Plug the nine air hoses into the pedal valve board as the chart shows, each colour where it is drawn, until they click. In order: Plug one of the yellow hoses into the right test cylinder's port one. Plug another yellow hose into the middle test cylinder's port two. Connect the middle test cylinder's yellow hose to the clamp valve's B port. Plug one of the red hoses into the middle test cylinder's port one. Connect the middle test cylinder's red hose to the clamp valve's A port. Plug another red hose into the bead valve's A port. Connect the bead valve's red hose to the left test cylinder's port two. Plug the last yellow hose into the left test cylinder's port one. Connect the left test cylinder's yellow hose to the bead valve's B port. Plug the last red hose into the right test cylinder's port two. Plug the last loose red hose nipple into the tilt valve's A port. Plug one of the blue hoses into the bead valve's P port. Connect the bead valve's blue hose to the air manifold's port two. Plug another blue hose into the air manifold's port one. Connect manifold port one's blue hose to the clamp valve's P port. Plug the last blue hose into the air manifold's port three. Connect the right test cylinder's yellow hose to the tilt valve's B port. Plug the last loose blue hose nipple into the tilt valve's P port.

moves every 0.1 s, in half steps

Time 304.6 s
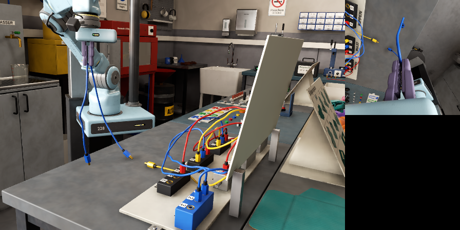C514 R444525459501599490401499488003e400488531

hold
hold
hold
hold
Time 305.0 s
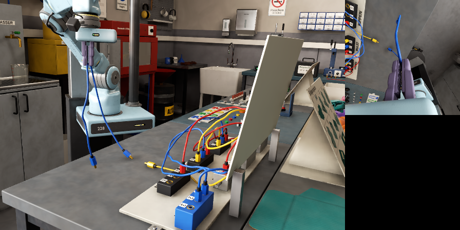C514 R444525459501599490401499488003e400488531

R486512501502506501500
R472528501504514500500
R460548499504522500500
R458564493504528500500
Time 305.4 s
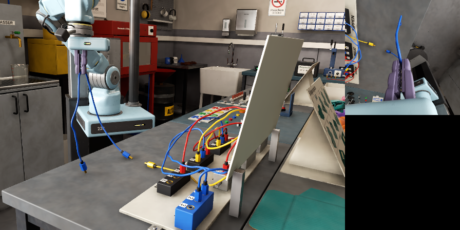C514 R437533459499600492400499500003e396489532

R471574482501528498500e475528487
R492576473498524499500e490536476
R515574465495518502500e509538471
R531570460492516502500e524538465
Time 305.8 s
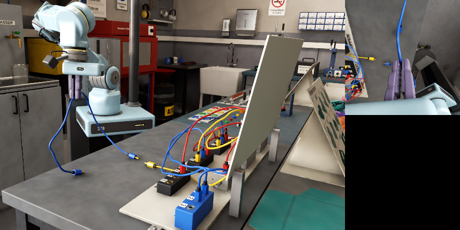C514 R437549452498600491401499517003e394496527

R539564457490512501500e531538464
R541562454490512501500e537540465
R543560450487510502500e543542467
R544558449486510504500e548544467
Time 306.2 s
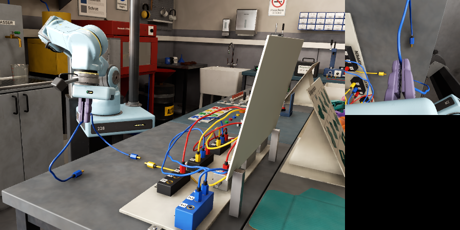C514 R446563442495598483403499526003e402505520

R546556448486510504500
R546552448485508503500
R546554448485506503500
R546556450486506504500
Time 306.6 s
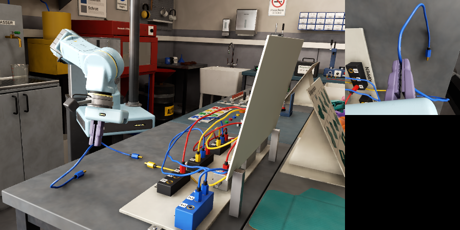C514 R455575431491596474405500532003e414515513

R545558451485504506500
R545560451485504506500
R541560454484504505500
R539560457485502506500
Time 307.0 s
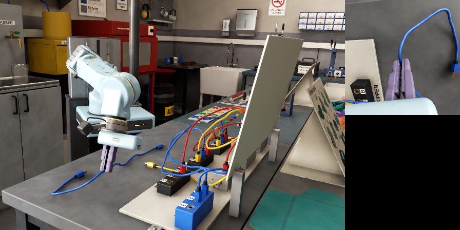C514 R464588421486593465407500536003e428528509

R532548467488502505500
R521530477492500502500
R508512489
hold
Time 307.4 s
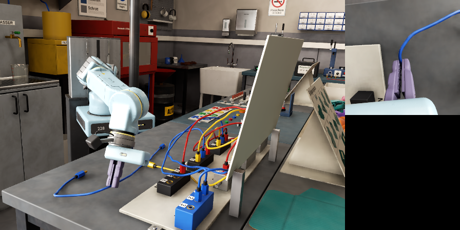C514 R468594417485591461407500536003e437537508

hold
hold
R500500500500500500530
hold
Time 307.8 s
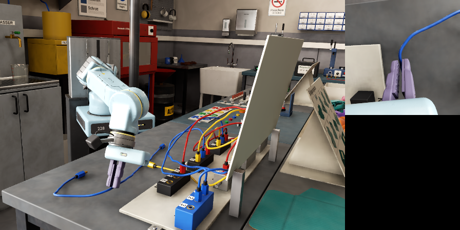C514 R468594417485591461407500536010e437537508

hold
hold
hold
hold
hold
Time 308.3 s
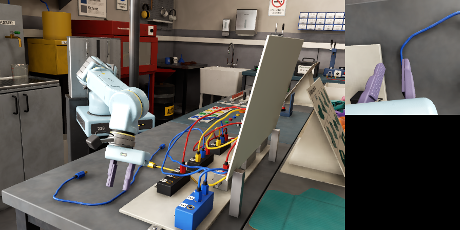C514 R468594417485591461407500536034e437537508

R495496504
R486492508503502499500
R479484514509504496500
R478474515515504494500
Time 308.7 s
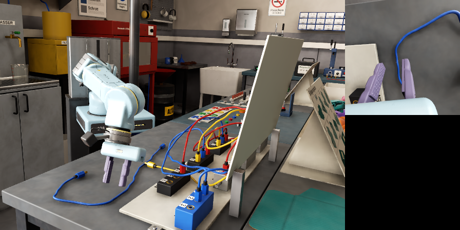C514 R465592419485592464407500537034e434534508

R482464517517504493500
R484460516518506492500
R492466514515504492500
R497476510511502497500
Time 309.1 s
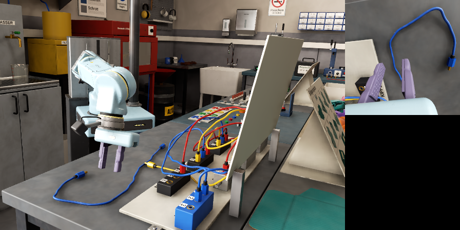C514 R462584422490597476408500540034e433532508

R500488504505502498500
hold
hold
R500500500
R500500500500500500484
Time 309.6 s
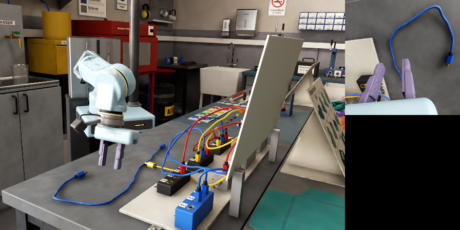C514 R462583423490597478409500541034e434532509

R492500511505502498500
R479502525512506495500
R462504541519512490500
R448510554525514487500
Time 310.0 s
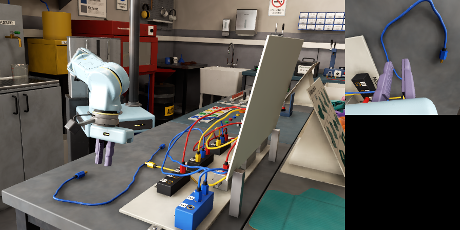C514 R458583428493599486411500545018e427529509

R435516558531514485500e411496504
R432522554533514481500e412518502
R431534542531512480500e420542500
R431542531527508483500e435560499
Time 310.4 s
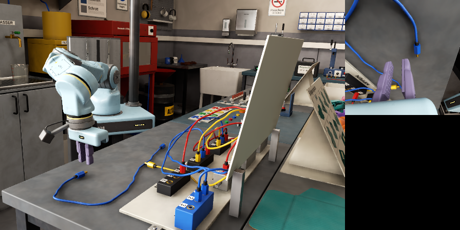C514 R444588439505600508415500553018e408532509

R444540520523506487500e461560497
R460532510516504491500e480548498
R482518504e495524497
R493508501504500497500
